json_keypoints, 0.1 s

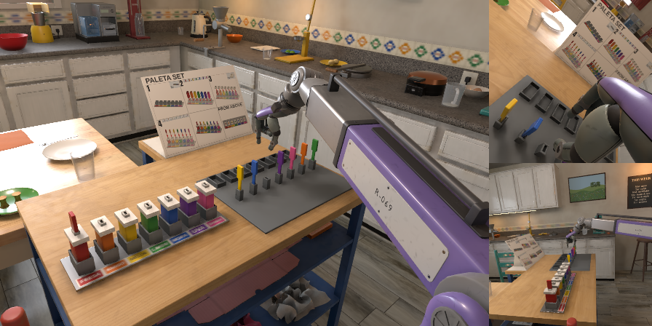R 733 -238 171, 1 1 -100, 100 5 1, 17, tips 15 22 122, 15 73 123, 6 36 86, -9 31 78, -18 32 70. Base. Camera 39 409 589, 68 -57 -46, -62 -78 4
{"arm": {"points": [731.5, -239.2, 290.8, 714.1, -238.8, 170.6, 751.4, -237.1, 171.0], "thumb": [15.0, 22.1, 122.1], "index": [14.8, 72.8, 123.2], "middle": [6.5, 36.3, 86.3], "ring": [-8.5, 31.4, 78.0], "little": [-18.2, 32.2, 70.3]}, "base": [0.0, 0.0, 0.000]}

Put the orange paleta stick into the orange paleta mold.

{"arm": {"points": [733.0, -300.4, 288.9, 715.8, -300.6, 168.7, 753.0, -298.9, 169.1], "thumb": [15.1, 22.2, 122.1], "index": [14.8, 73.0, 123.2], "middle": [6.5, 36.2, 86.5], "ring": [-8.5, 31.2, 76.9], "little": [-17.7, 32.2, 70.5]}, "base": [0.0, 0.1, 0.000]}
